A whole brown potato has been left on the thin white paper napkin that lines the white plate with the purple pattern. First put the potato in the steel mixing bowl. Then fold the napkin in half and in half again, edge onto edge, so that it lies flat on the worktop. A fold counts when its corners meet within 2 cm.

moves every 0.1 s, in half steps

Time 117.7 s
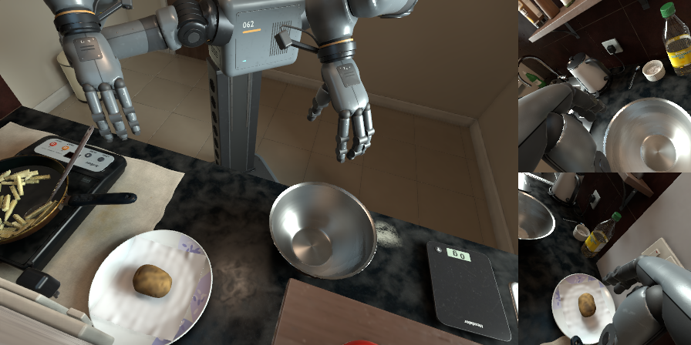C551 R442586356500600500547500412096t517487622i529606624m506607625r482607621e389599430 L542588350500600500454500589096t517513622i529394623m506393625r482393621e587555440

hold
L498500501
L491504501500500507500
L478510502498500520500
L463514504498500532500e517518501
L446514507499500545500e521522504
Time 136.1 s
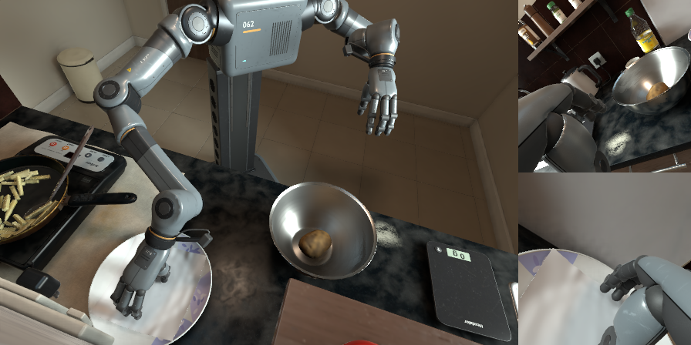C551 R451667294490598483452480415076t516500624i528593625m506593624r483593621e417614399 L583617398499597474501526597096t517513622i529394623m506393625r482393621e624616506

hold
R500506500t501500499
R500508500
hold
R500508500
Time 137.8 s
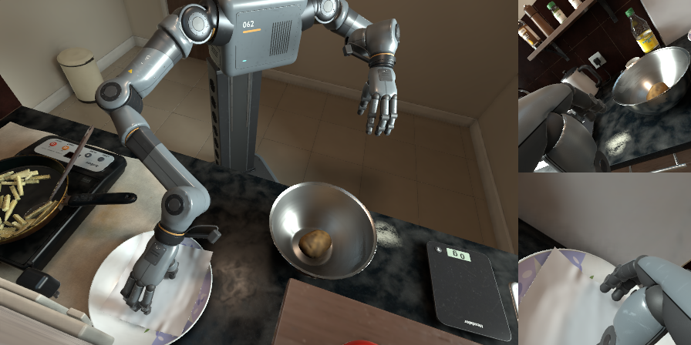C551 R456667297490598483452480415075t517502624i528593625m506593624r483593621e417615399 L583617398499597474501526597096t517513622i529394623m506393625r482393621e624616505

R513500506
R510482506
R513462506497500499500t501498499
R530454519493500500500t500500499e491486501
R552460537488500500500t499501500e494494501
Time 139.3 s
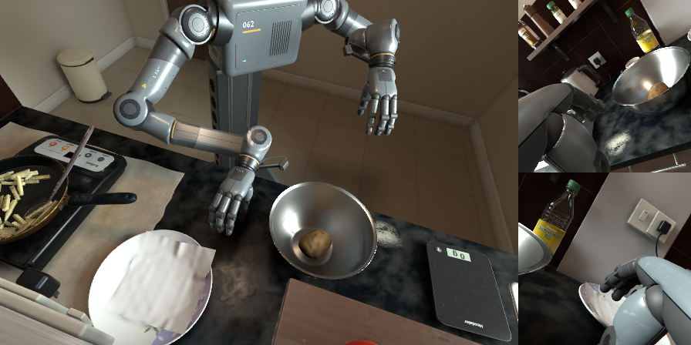C551 R497654337489580441459443429077t517500624i528593625m506593624r483593621e424626401 L583617398499597474501526597096t517513622i529394623m506393625r482393621e624616505

R515510529491498501500
hold
hold
hold
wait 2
R500502500
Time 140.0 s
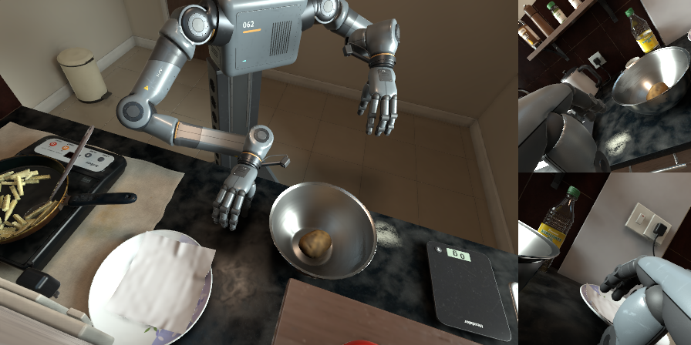C551 R498655339490579439460441430077t517500624i528593625m506593624r483593621e425628402 L583617398499597474501526597096t517513622i529394623m506393625r482393621e624616505

Re502492499 L500502500e499494503
Re502486499 Le497490507
Re502482503 Le496486509
R500502500e503480505 Le494482510
Re504476507 Le492480514
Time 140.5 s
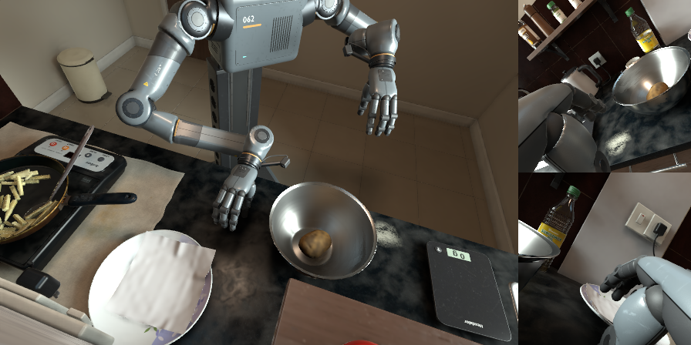C551 R498655339490579439459441430077t517500624i528593625m506593624r483593621e425624403 L583617398499597474501526597096t517513622i529394623m506393625r482393621e623613507

Re504474507 Le492478514
Re506472506 Le492478514
Re506472506 Le491478512
Re507472508 Le489476513
Re507472508 Le491476512
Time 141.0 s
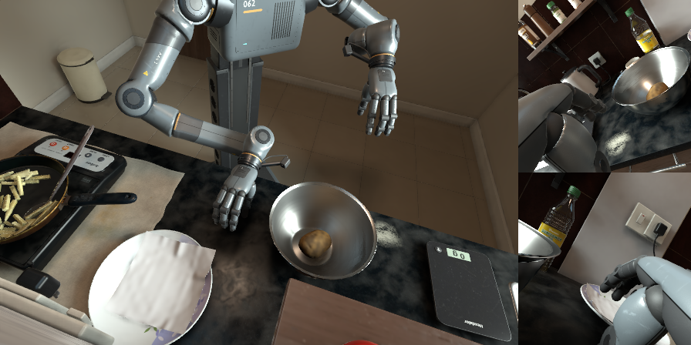C551 R498655339490579439459441430077t517500624i528593625m506593624r483593621e427617404 L583617397499597474501526597096t517513622i529394623m506393625r482393621e620607511

Re506476506 L500500500e492478510
R501500502e505480504 Le492484507
R501498502e504484502 L500498500e494488506
Re501490502 Le498492504
hold
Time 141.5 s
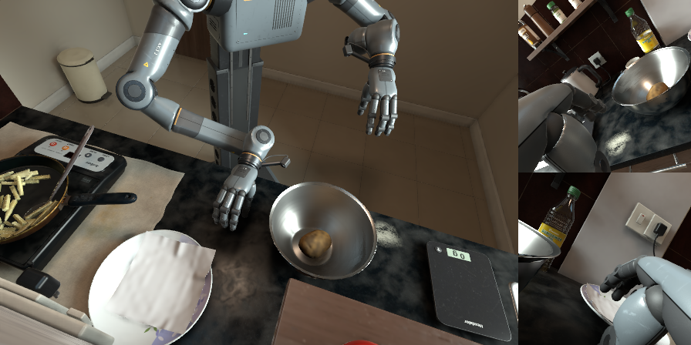C551 R498655339490579439459441430077t517500624i528593625m506593624r483593621e428612405 L583617397499597474501526597096t517513622i529394623m506393625r482393621e619603513

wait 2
Rm500499500
Rt500498500i500503500m500487498r500495500
Rt500493499i501508500m500466485r502473493
Rt500489498i501511499m500457466r504452472
Rt500489498i501509499m500465455r503455454
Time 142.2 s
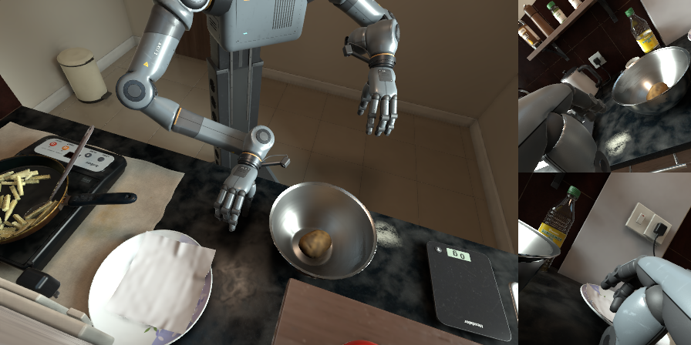C551 R498655339490579439459441430070t517495623i529601625m506561610r486566613e428612405 L583617397499597474501526597096t517513622i529394623m506393625r482393621e619602513

Rm500482466r501474454
hold
Rm500499494
Rr500500497
hold
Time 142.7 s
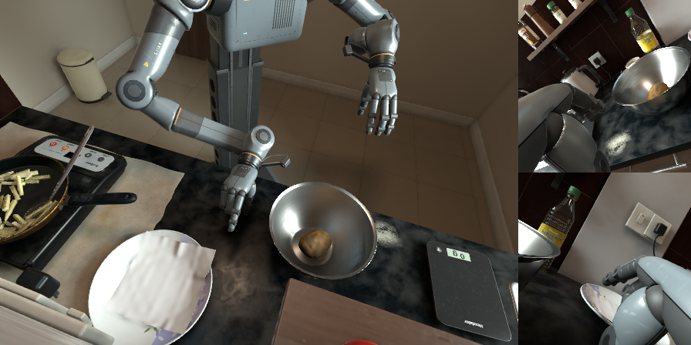C551 R498655339490579439459441430071t517487622i529605624m506544575r487540567e428612405 L583617397499597474501526597096t517513622i529394623m506393625r482393621e619602513

Rr500500499
hold
R499500498t500509502i500498501
R492504491t500514502i499493501
R483508482499500503500t500517501i499489501
R478512478498500504500t500513500i499489500
R480512477497498502500t500511500i499492499
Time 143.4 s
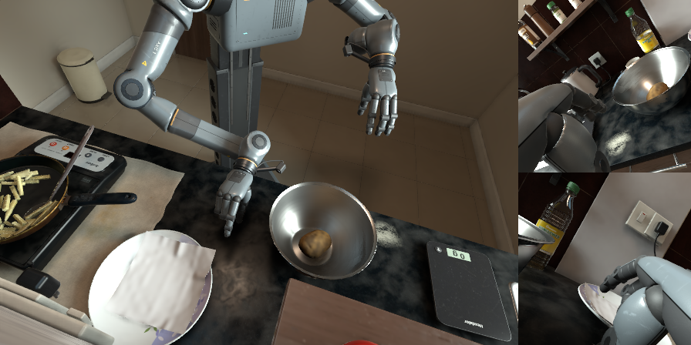C551 R494657335488578439460440431047t517505623i528592625m506544575r487540567e427611405 L583617397499597474501526597096t517513622i529394623m506393625r482393621e619602513

R480510477497498502500t500508500i499492499
R480510477497500502500t500510500i499489500
R480512477i499488500
R478512478498500501500t500504500i499490500
R478510478497500502500i500495500
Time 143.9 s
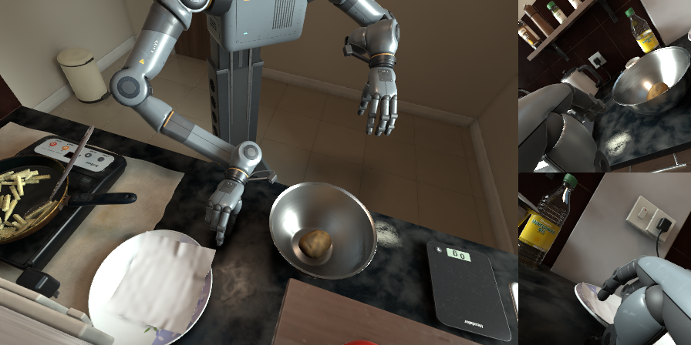C551 R488660329487576437462437432029t517516623i526578625m506544575r487540567e425610405 L583617397499597474501526597096t517513622i529394623m506393625r482393621e619602513

R480510477497500502500i500497500
R482510478t500498500i500498500
R485508479t500505500i499492499m500499499r500500499e499490494
R487506478t500501500i500500499m500499500r500499500
R488504479i500502500r500500501
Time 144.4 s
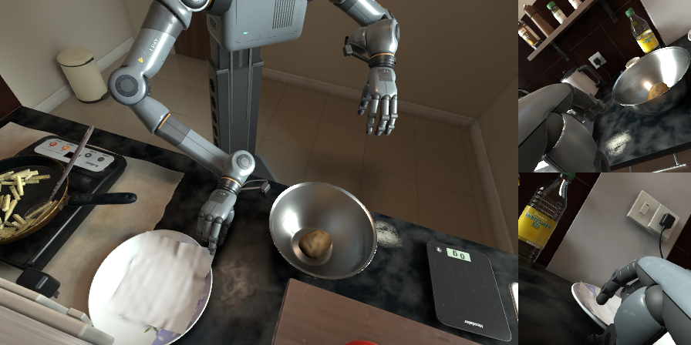C551 R484663323487575436462436433024t517518624i526573624m506543575r487540566e424608404 L583617397499597474501526597096t517513622i529394623m506393625r482393621e619602513

R488506479r500500501
R488506479
R492504486
hold
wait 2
Rt500506500i499495500
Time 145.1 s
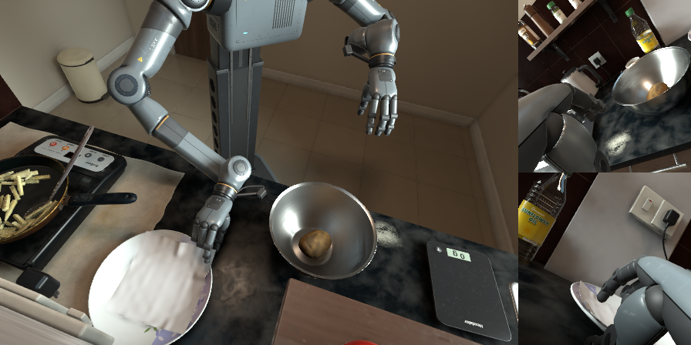C551 R482663319487575436462436433027t517517624i526576625m506543575r487540567e425608404 L583617398499597474501526597096t517513622i529394623m506393625r482393621e619602513

hold
hold
Rt500504500i499495500
Rt500504500i500495500
Rt500504500i500495500
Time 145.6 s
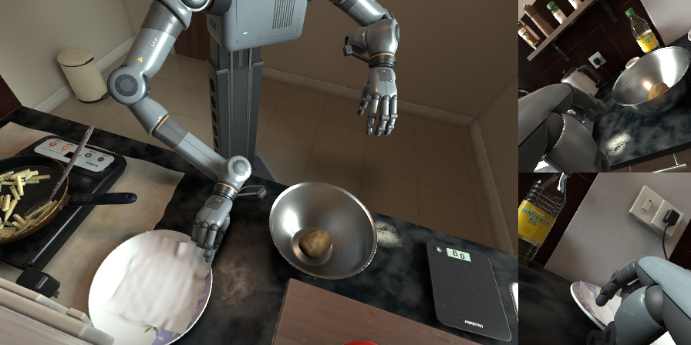C551 R482664319487575436462436433016t517524624i526569625m506543575r487540567e425608404 L583617397499597474501526597096t517513622i529394623m506393625r482393621e619602513

Rt500504500i500495500
Rt500504500i500495500
Rt500504500i500495500
Rt500504500i500495500
Rt500505500i500495500
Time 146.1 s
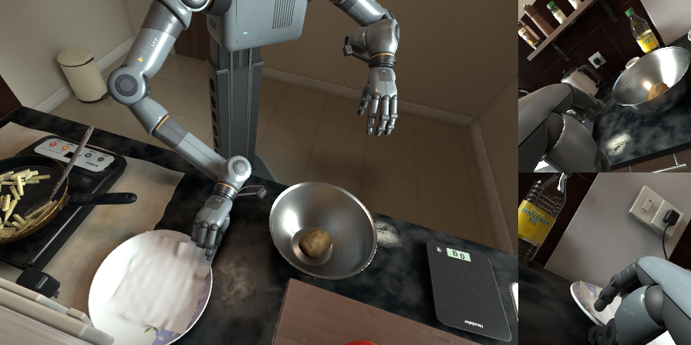C551 R482664319487575436462436433007t517529624i525562625m506543575r487540567e425608404 L583617397499597474501526597096t517513622i529394623m506393625r482393621e619602513

Rt500505500i500495500
Rt500505500i500494500
Rt500505500i500494500
Rt500505500i500494500
Rt500505500i500495500
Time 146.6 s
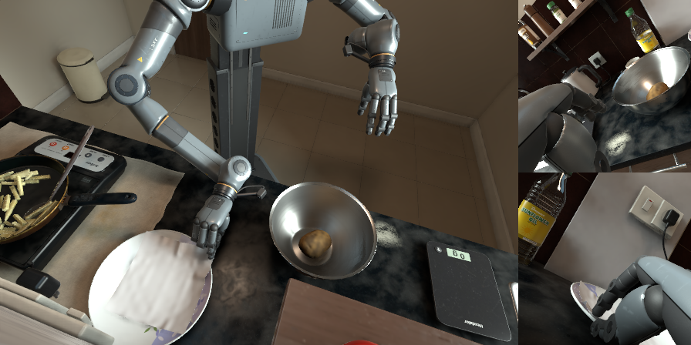C551 R482664319487575436462436433000t517536624i524554625m506543575r487540567e425608404 L583617397499597474501526597096t517513622i529394623m506393625r482393621e619602513

Rt500505500i500494499
Rt500505500i500494498
Rt500506499
Ri500497499
Rt501507498i499493498m500500499r500500499
Rt502509497i499491497m500500497r500500497
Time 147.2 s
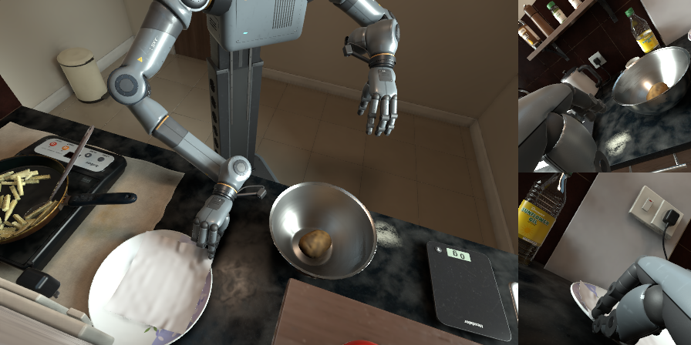C551 R482664319487575436462436433000t515539624i524552625m506543574r487540567e425608404 L583617397499597474501526597096t517513622i529394623m506393625r482393621e619602513

hold
Rt502509497i499491497m500500497r500500497
R503498510m500500497r500500497
R507494528m500500497r500500497
R512490544m500500497r500500497
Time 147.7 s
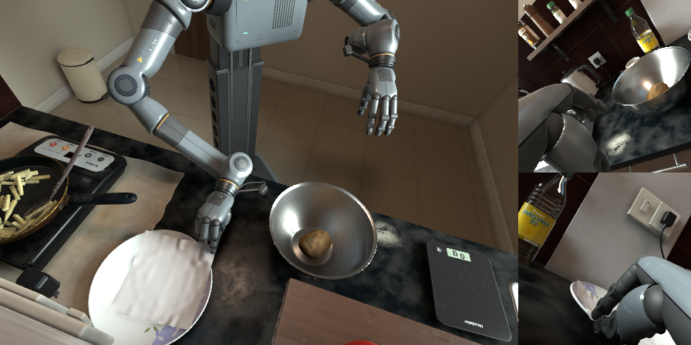C551 R483663323487576436462436433000t514540624i524550625m506543570r487540562e424608405 L583617397499597474501526597096t517513622i529394623m506393625r482393621e619602513

R516490551m500500497r500500497
R520492558r500501498
R522498568m500501498e499510510
R525502578r500501499
R528506586r500501499
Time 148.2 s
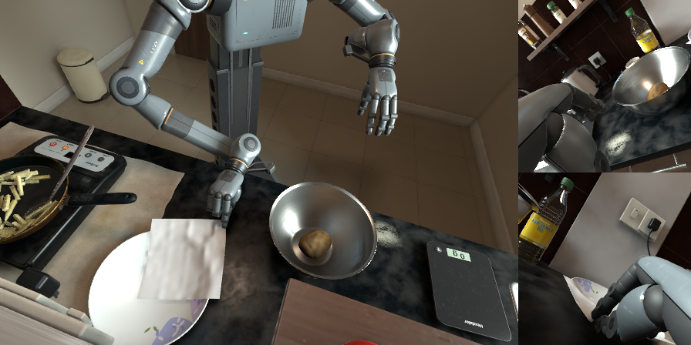C551 R489662342487575436462436433000t514540624i524550625m506544566r487541559e423611408 L583617397499597474501526597096t517513622i529394623m506393625r482393621e619602513

R528508590
R529506592500496500500
R529506592502492499500e504518519
R528506590503486498500
R525508590505480497500e486520539
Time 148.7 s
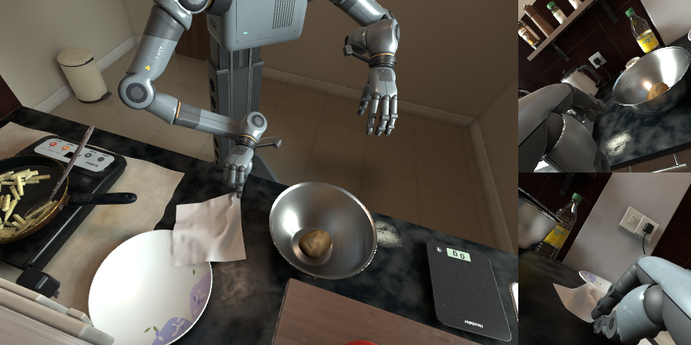C551 R498664367493577436467438429000t514540624i524550625m506544566r487542559e424617414 L583617397499597474501526597096t517513622i529394623m506393625r482393621e619602513

R525508590506480499500e483530561
R526506591506480499500e487526557
R526506591505480497500e489522556
R526506582505482497500e491518547
R520504565503486498500
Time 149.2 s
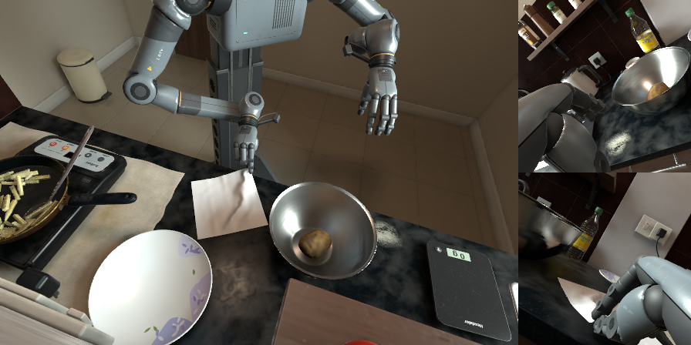C551 R505665391506580440480442421000t514540624i524550625m506544566r487542559e421623429 L583617398499597474501526597096t517513622i529394623m506393625r482393621e619602513

R513504541502490499500
R506502518
R500502504
hold
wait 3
Rt503506498i499495498 Lt500498500i500501500m500501500r500503500
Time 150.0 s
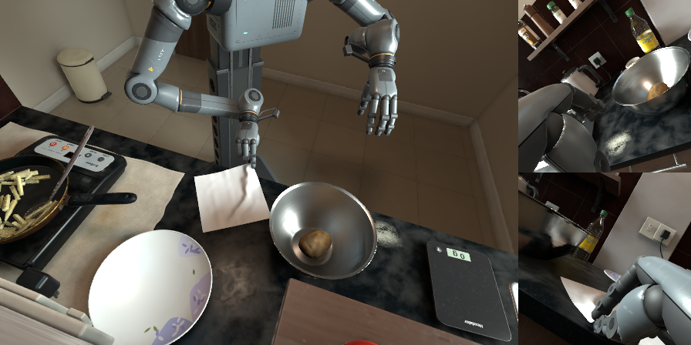C551 R506666395508580441482443420000t514540624i524550625m506544566r487542559e420624431 L583617398499597474501526597096t517513622i529394623m506393625r482393621e619602513

Rt503496500i501506501m500499503r500499503 Lt500491503i500505502m500503501
Rt503482500i502520501m500499507r500498506 Lt500499500i500501500m500501500
Rt502477500i502525500m500499508r500498507 Lt500500501i500501500m500502500
Rt501480500i502522500m500500506r500500506
Ri501512499
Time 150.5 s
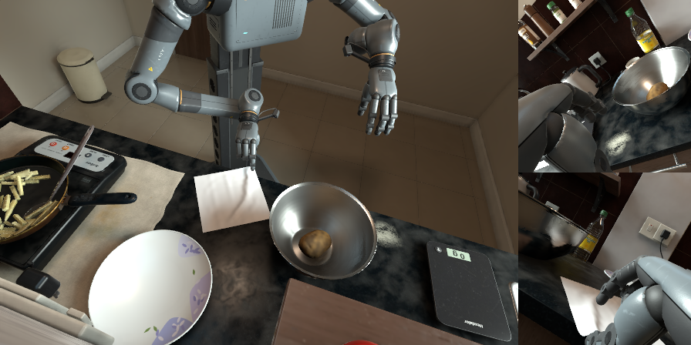C551 R506666395508580441482443420021t517520624i526572625m506543574r487540566e420624431 L583617398499597474501526597096t517510623i529397624m506396625r482396621e619602513

Rt500496500i500504500
Rt500499500
hold
hold
R502500508 L489502497502500499500
R507502528e501512530 L466510490
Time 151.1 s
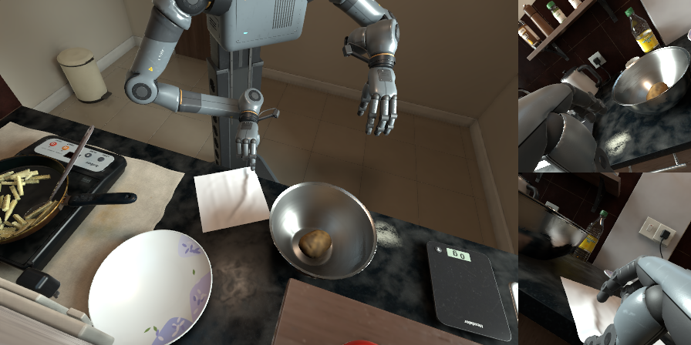C551 R506666395508580441482443420027t517516624i526576625m506543575r487541567e421624431 L582617397499597474501526597096t517510623i529397624m506396625r482396621e619603512

R505504544e500518551 L440518482504498500500
R499506549500498500500e494514557 L418524476507498500500
R477506544498494501500e473496544 L406526472509500499500
R443506534496488500500e440464517 L401526470509500499500
R418508526496482500500e419436492 L400528469509498499500
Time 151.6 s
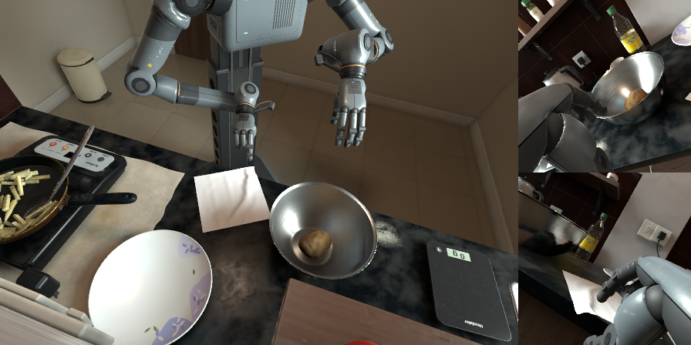C551 R502667407510579440486441420027t517516624i526576625m506543575r487541567e414624442 L561623391500598481500519598096t517510623i529397624m506396625r482396621e612612493

R405508524495480499500e416420485 L400528469507498500500
R399508525493480500500e424414482 L401528470508500502500
R400510527494480501500 L404528471508500502500
R414508523494482501500 L405530473507500500500
R434506518496488500500 L404530471507500500500
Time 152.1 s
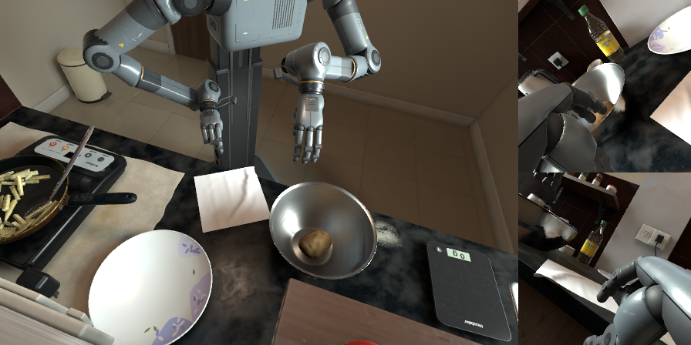C551 R476669413521576439501437422027t517516624i526576625m506543575r487541567e396602438 L534631383500599489499511599096t517510623i529397624m506396625r482396621e597617472

R458504511497492499500 L404530471509498499500
R481502504 L405530470509498499500
L407534469508500502500
L410544470508500502500e432492457
L420556471
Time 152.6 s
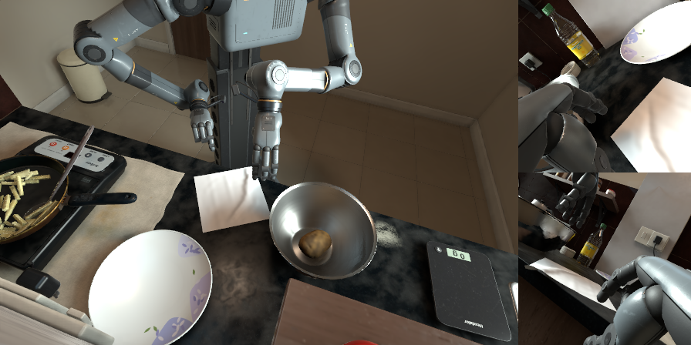C551 R470670415523575438503436423027t517516624i526576625m506543575r487541567e393597437 L508641375501600498498502600096t517510623i529397624m506396625r482396621e576617456

R500500500 L432568471
L441576472
L451580473e467484476
L465576477e485470467
L482564485e494474474
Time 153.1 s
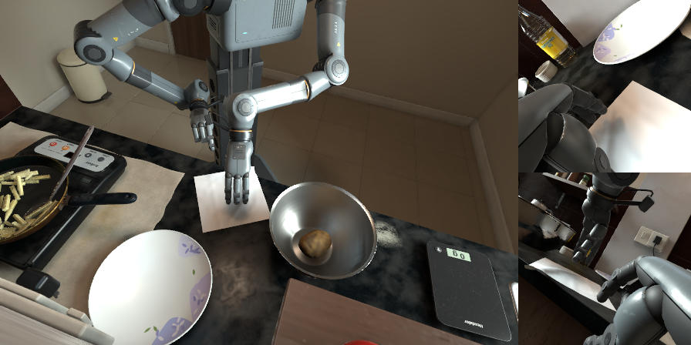C551 R470670415523575438503436423027t517516624i526576625m506543575r487541567e394597437 L493661368501600498498502600096t517510623i529397624m506396625r482396621e564614449

L493550492e498484485
L499536498501500502500e501490490
L501528502e501492495
L501522502e501492495
L502516499e502494496
